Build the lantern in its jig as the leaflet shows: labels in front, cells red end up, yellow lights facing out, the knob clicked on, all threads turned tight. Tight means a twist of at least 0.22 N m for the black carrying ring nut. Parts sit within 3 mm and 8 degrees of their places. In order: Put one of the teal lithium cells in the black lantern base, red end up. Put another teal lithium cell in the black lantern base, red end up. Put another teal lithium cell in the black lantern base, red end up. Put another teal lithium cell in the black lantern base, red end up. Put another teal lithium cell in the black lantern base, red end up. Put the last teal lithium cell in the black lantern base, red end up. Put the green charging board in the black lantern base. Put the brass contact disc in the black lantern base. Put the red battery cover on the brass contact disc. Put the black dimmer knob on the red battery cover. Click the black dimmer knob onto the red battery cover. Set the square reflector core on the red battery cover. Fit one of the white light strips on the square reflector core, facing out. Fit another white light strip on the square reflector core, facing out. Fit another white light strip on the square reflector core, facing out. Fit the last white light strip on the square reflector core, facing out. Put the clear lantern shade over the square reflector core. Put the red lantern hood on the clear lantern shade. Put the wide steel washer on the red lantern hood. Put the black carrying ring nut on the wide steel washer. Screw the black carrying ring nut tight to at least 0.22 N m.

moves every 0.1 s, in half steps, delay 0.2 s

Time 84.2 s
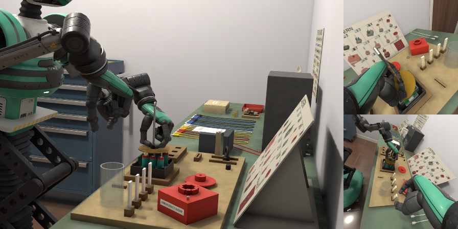C511 R467553479488599510567501575013t515527624i515567626m507543574r490540566l478539559e382533466 L491588556489595470413504548005t518468606i518440608m506455562r490458556l478458551e446576656

hold
hold
hold
R518510505503502501500t500498500i500502499 Lt499497498i501506497
R539522510t500492500i500508499 L500498500t500499499i501502499
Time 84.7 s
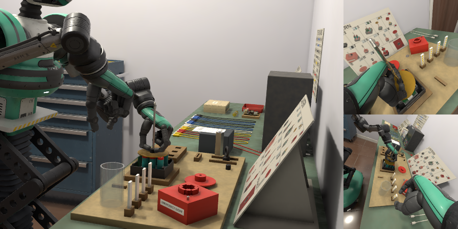C511 R467553479488599510567501575013t515527624i515567626m507543574r490540566l478539559e382533466 L490590557488595470413504548005t518467606i518440608m506455562r490458556l478458551e444577657

R563538520503504503500t500487500i500513500 L500498500t500501500i500499500
R577544523504504505500t500488500i500512500 L500494500t500502500i500499500
R586548527504506507500t500493500 L499472504t500503501i499498500
R588548526506506504500i500502500 L502450512500504500500t500503500i499498500
R588548526506506504500 L510442545502514499500t499506501i499494499m500500502r500501501l500501501
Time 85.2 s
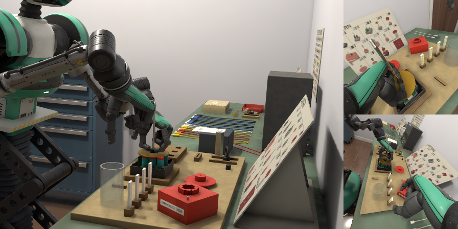C511 R479561483485598514568500573032t515515624i515579625m507543574r490540566l478539559e393540469 L490589557488595470412504548007t518469606i518438609m506455562r490458556l478458551e444577657

R588550526506506504500 L519448578504524499500t499505500i499494499m500501506r500503503l500500503
R589548528503506503500 L524454601506528498500t499503500m500501508r500502506l500501504
R589550528503506503500 L526456607505530496500m500501507l501503504
R586552525503504503500 L524458608505532496500m500500506r500500503l501502504
R579554523505504503500 L524460608506532498500r500500502l501501504
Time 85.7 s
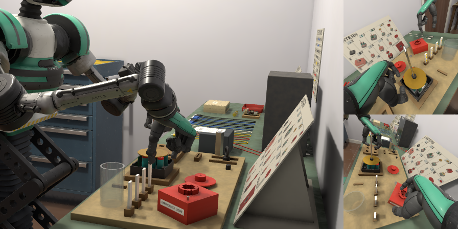C511 R501573490480596520572500570034t515513624i515580625m507543574r490540566l478539559e415544480 L493577572485596474421504561016t517475607i517432608m506457569r490460561l478459554e448571666

R553550514503504501500 L524460608508532498500r500500502
R525544507 L526460607508532498500r500500502
R506528500 L524458608505532496500r500500502l500500501
L524458608505532496500r500500502
L524460608505532496500
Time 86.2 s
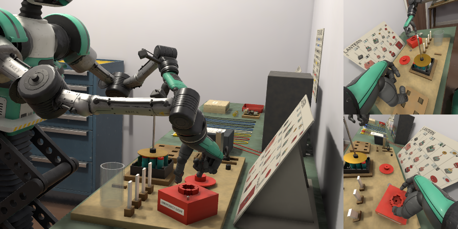C511 R515585494478595523574501568034t515513624i515580625m507543574r490540566l478539559e432540493 L499567599482597484441503581016t517475607i517431608m506456574r490460564l479461559e447561684

L524460608505532496500
L524460608505530496500
L524460606505530496500
L520468588506526498500
L515476565504520499500
